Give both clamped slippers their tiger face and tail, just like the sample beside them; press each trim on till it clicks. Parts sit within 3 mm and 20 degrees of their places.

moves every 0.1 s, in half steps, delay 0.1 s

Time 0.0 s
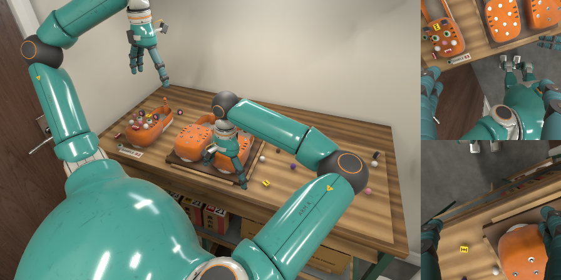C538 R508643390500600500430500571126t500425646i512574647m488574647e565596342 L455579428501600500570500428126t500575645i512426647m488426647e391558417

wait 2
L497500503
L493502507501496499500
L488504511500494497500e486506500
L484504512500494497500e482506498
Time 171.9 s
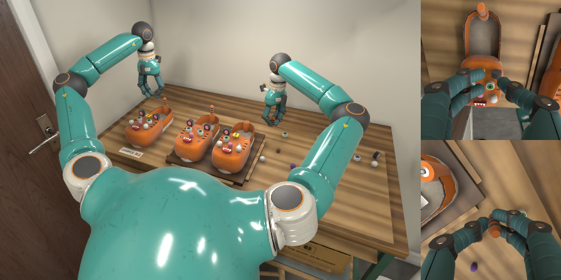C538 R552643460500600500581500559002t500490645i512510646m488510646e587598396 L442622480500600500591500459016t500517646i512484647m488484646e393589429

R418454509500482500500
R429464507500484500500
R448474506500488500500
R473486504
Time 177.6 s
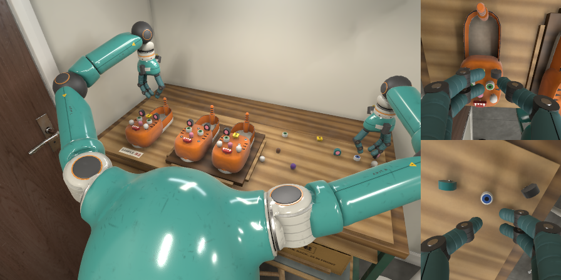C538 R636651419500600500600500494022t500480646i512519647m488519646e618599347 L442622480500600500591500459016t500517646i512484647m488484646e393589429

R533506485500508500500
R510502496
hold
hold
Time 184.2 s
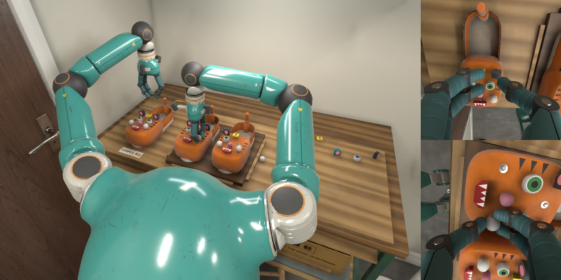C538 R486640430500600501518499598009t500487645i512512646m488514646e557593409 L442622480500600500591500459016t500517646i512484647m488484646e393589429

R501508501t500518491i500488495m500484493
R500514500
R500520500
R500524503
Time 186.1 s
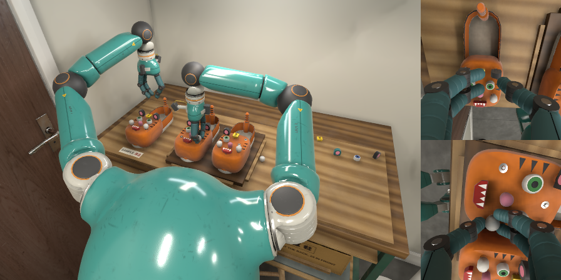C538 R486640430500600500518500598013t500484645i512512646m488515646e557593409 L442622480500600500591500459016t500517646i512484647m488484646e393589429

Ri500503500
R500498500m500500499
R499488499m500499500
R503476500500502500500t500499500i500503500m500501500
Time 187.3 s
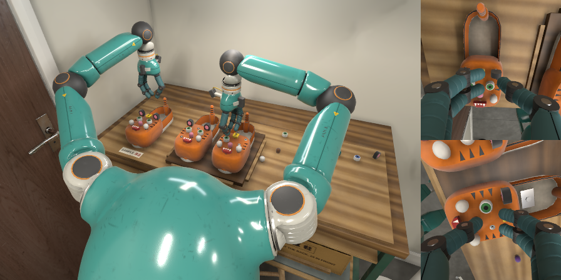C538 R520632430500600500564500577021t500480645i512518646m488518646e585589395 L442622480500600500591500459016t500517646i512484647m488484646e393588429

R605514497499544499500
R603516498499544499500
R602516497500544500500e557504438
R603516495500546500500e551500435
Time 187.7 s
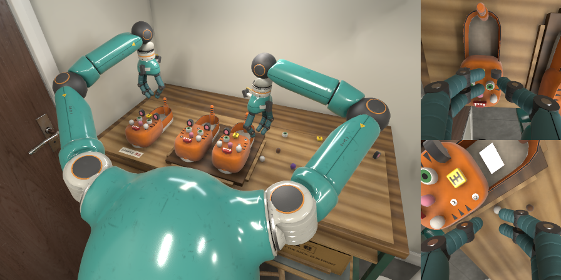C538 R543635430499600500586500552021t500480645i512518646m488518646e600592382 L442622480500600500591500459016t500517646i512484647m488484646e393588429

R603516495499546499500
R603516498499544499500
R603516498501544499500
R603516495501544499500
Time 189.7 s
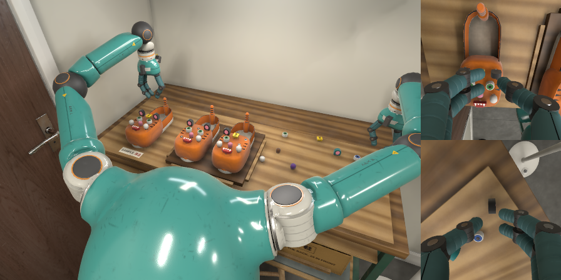C538 R648651428500600500550500414021t500480645i512518646m488518646e614601362 L442622480500600500591500459016t500517646i512484647m488484646e393588429

hold
hold
R503514503
R504528507
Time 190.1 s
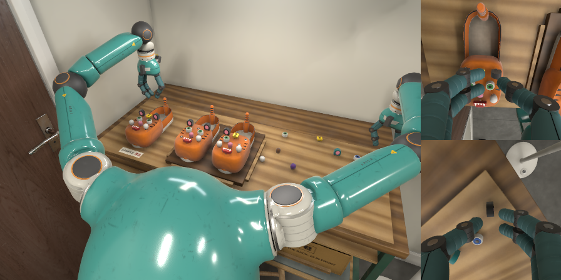C538 R649652428500600500550500414021t500480645i512518646m488518646e614601362 L442622480500600500591500459016t500517646i512484647m488484646e393588429

R503530506
R500526503
R500524500
R500524500t500504500i500497500m500497500
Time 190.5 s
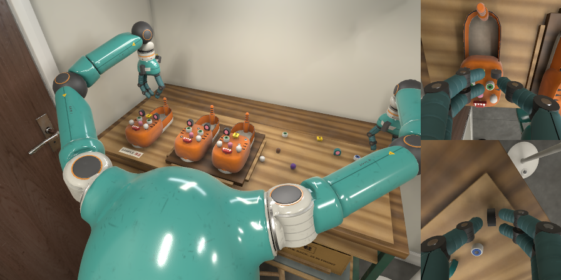C538 R649659429500600500550500414021t500480645i512518646m488518646e614604362 L442622480500600500591500459016t500517646i512484647m488484646e393588429

R500518500t500505500i500496500m500496500
R499510501
Rt500505500i500496500m500496500
Rt500505500i500496500m500496500
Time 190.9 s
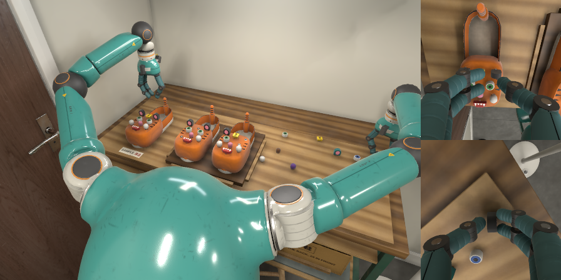C538 R649661429500600500550500414012t500485645i512515646m488515646e614605362 L442622480500600500591500459016t500517646i512484647m488484646e393588429

Rm500496500
Rt500501500i500501500m500501500
Rt500508496i500494498m500494498
Rt500517492i500488495m500488495
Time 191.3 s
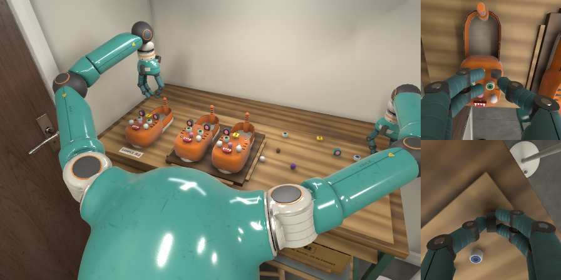C538 R649661429500600500550500414009t500487646i512514646m488514647e614605362 L442622480500600500591500459016t500517646i512484647m488484646e393588429

R499498499500496500500t500522488i500482492m500482492
R489482500500484500500e500484494 Le499500499
R476464501500468500500i500482492m500482492
R459464503501450501500
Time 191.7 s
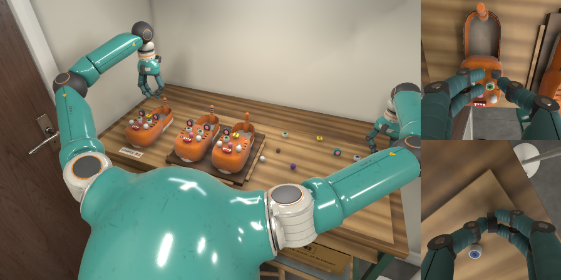C538 R646657429500600500561500421006t500490644i512513646m488513646e615602361 L442622480500600500591500459016t500517646i512484647m488484646e393588429

R448476503500434500500
R443484502500428500500
R442486503500428500500
R442488503500426500500
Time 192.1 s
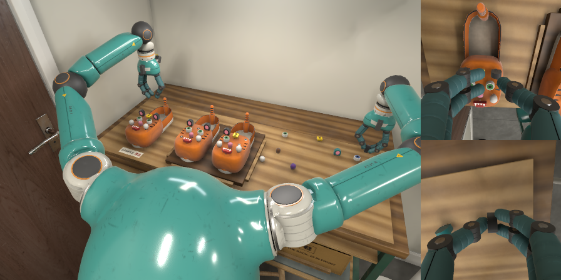C538 R634653429501600500592500461006t500490644i512513646m488512646e616600356 L442622480500600500591500459016t500517646i512484647m488484646e393588429

R442488503500426500500
R442490503499426501500e499490496
R442488503499428501500
R442486503501428501500
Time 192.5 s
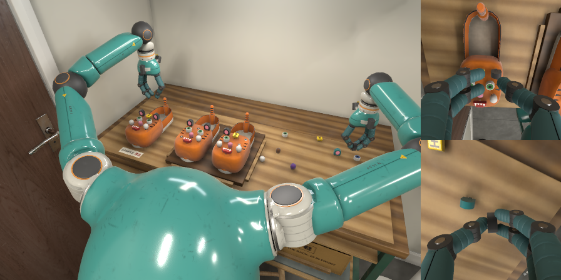C538 R621651430501600500599500516006t500490644i512513646m488512646e616598355 L442622480500600500591500459016t500517646i512484647m488484646e393589429

R442488503501426501500
R445490503499426501500
R443488504499428501500
R442488503500428500500
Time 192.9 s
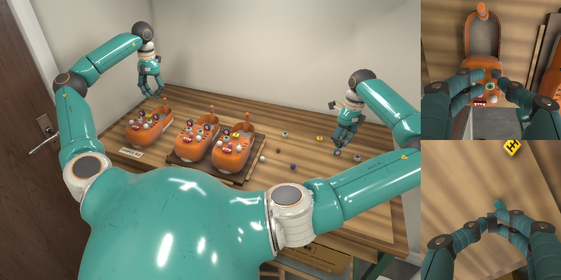C538 R609648430500600500575500566006t500490644i512513646m488512646e615598356 L442622480500600500591500459016t500517646i512484647m488484646e393588429

R442488503500426500500e496492507
R442488503500426500500
R442488503500428500500
R442488503499428501500
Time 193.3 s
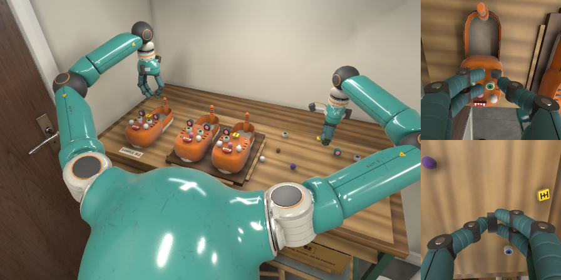C538 R596645430501600500529500596006t500490644i512513646m488512646e614597358 L442622480500600500591500459016t500517646i512484647m488484646e393588429

R443488504499428501500
R443488504501426501500
R443488502500426500500
R442488503500428500500e490496524
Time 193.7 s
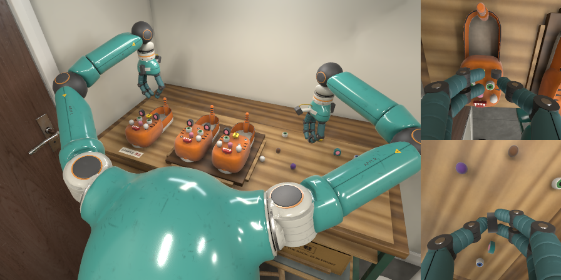C538 R583643431500600500474500596006t500490644i512513646m488512646e613597363 L442622480500600500591500459016t500517646i512484647m488484646e393588429

R443488504499428501500e487492527
R443488504499426501500
R442488503500426500500
R442488503500426500500
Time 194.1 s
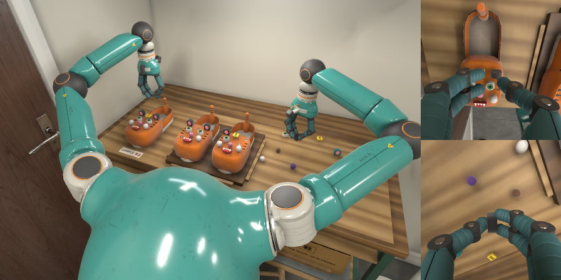C538 R570640431500600500427500568006t500490644i512513646m488512646e610597369 L442622480500600500591500459016t500517646i512484647m488484646e393589429

R442488503500426500500
R442488503500428500500
R442488503500428500500e478492532
R443488504500426500500
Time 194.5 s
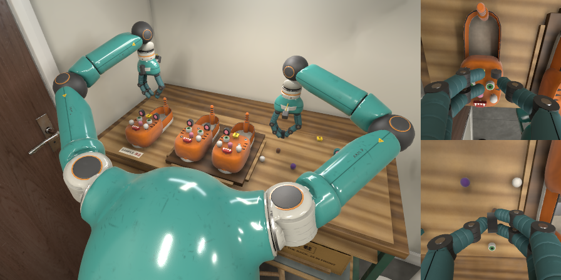C538 R558637432500600500402500519006t500490644i512513646m488512646e605596376 L442622480500600500591500459016t500517646i512484647m488484646e393589429

R442488503500426503500
R442488503499428501500
R443488504500428500500e470490535
R443488504500426500500e468476528
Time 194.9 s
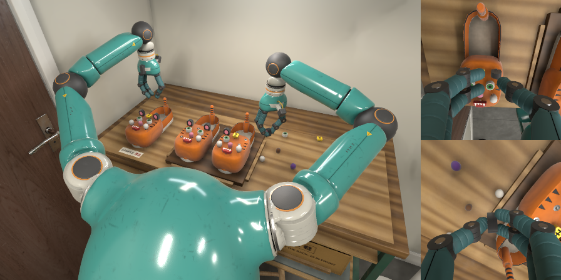C538 R545634432500600500407500464006t500490644i512513646m488512646e599596384 L442622480500600500591500459016t500517646i512484647m488484646e393588429

R442488503500426500500t500519491i500482492
R442490503500428500500e465486530
R445486503501430501500e467476523
R452490502501438501500
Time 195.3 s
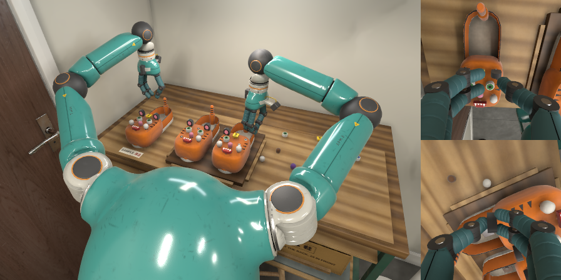C538 R532632433500600500439500421006t500489645i512513646m488512646e592591390 L442622480500600500591500459016t500517646i512484647m488484646e393589429

R463492502501452501500
R480498502500474500500
R493498501500492500500
hold
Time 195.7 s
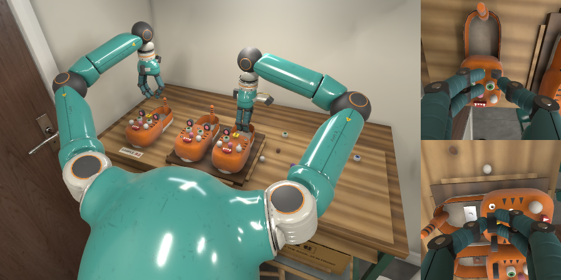C538 R527631433500600500459500409006t500489645i512512646m488512646e588591393 L442622480500600500591500459016t500517646i512484647m488484646e393588429

hold
R506512494500498500500
R510522493500496500500
R507526496
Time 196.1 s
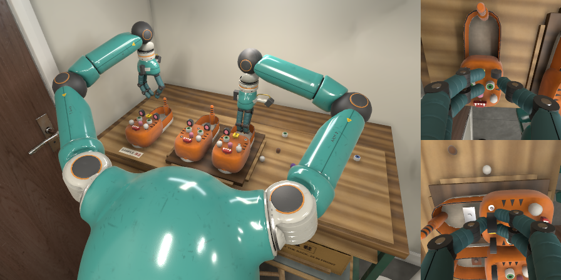C538 R528633432500600500460500408006t500489645i512512646m488512646e590592392 L442622480500600500591500459016t500517646i512484647m488484646e393588429

R503524497
R501522499
R500518500
R499514501
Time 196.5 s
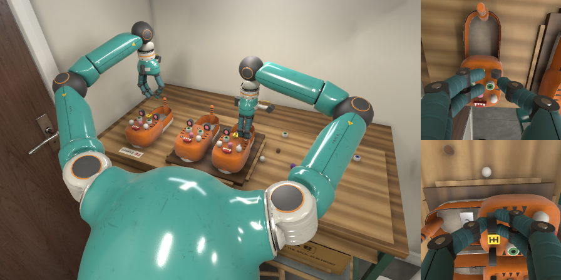C538 R528638432500600500460500408006t500489645i512512646m488512646e591595392 L442622480500600500591500459016t500517646i512484647m488484646e393588429

R500514500
R500520500
R500526500
R500526500
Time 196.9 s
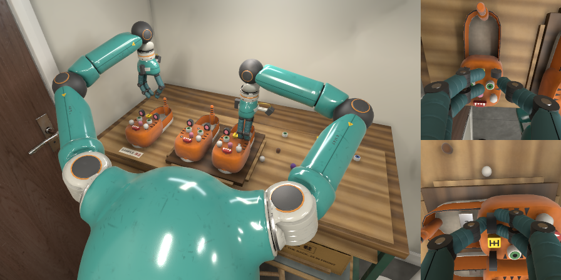C538 R528639432500600501460501408006t500489645i512512645m488511645e591596392 L442622480500600500591500459016t500517646i512484647m488484646e393588429

R500522500t500521488i500484493m500484493
R499508501e499496501
R499496501
R500494500
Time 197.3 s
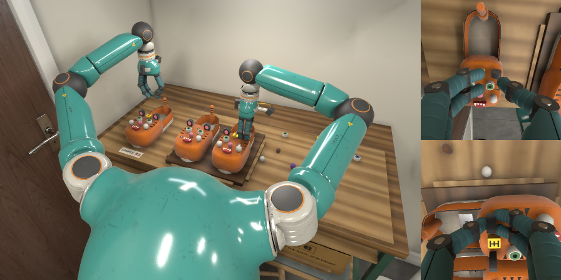C538 R528639432500600500460500408006t500489644i512512645m488512646e591595392 L442622480500600500591500459016t500517646i512484647m488484646e393589429

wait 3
R499498501t500516492i500487495m500487495
R499500501t500506498i500496499m500496499
Rt500499500i500501500m500501500
Rt500498500i500502500m500502500
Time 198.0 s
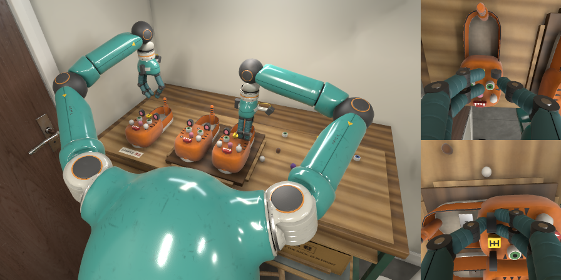C538 R528639432500600500460500408008t500488645i512513646m488513646e591595392 L442622480500600500591500459016t500517646i512484647m488484646e393588429

Rt500498500i500502500m500502500
hold
R499498499
R499488499
R503474500t500497500i500503500m500503500
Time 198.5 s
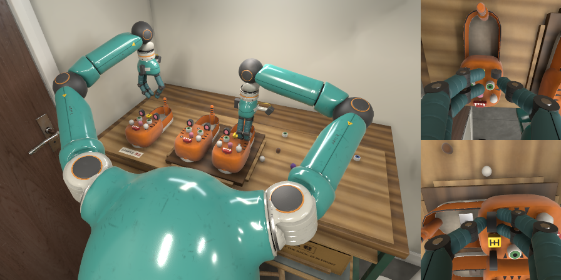C538 R528639432500600500460500408012t500486645i512515646m488515646e591594392 L442622480500600500591500459016t500517646i512484647m488484646e393589429

R515460510500504500500t500493500i500504500m500505500
R532454522500512500500i500504500
R557480537500520500500
R577516551500528500500t500499500m500501500
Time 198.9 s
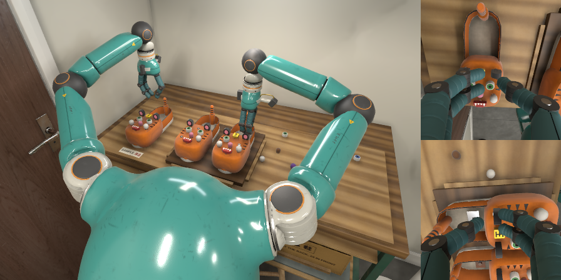C538 R533630435500600501455500411022t500480645i512519646m488519646e592592391 L442622480500600500591500459016t500517646i512484647m488484646e393588429

R585540557497530500500t500506498i500496499m500496499e519516488
R584548558500530500500t500510497i500494498m500493498
R582550557501528499500t500506498i500496499m500495499
R581550556501528499500t500498501i500501501m500501501
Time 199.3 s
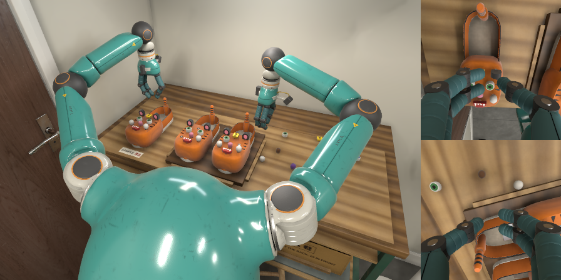C538 R551639448500600500436499423013t500485643i512516645m488515645e595597389 L442622480500600500591500459016t500517646i512484647m488484646e393589429

R578550555500528500500t500492503i500505502m500506502
R578550553500528500500m500506501
R568542545501524499500
R552532537501520499500t500498500i500502500
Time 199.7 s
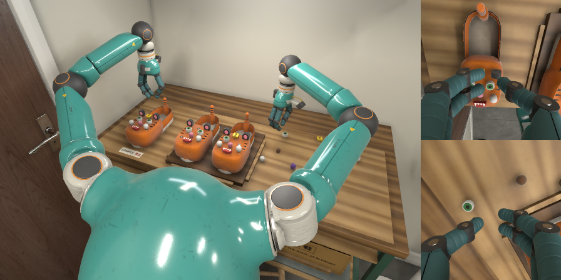C538 R568650460499600499422499438022t500480646i512519647m488519647e594602391 L442622480500600500591500459016t500517646i512484647m488484646e393589429

R528516520
hold
R500500500
hold
